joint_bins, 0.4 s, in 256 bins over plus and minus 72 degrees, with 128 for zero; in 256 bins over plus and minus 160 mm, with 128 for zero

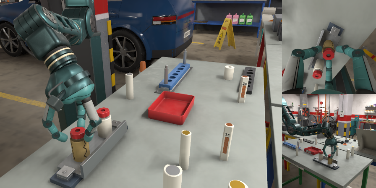R joints 45 25 80 35 -85 120, 457 -286 945, -1 0 -100, -95 -32 1, 45, tips 0 -31 152, 26 15 152, -27 16 152. Torso joints 803. Base. Camera 894 -466 1246, -69 59 -42, 66 75 -2

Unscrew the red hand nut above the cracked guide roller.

120 119 142 89 151 197 53 128 134 128 123 125 128 133 125 128 128 128 128 128
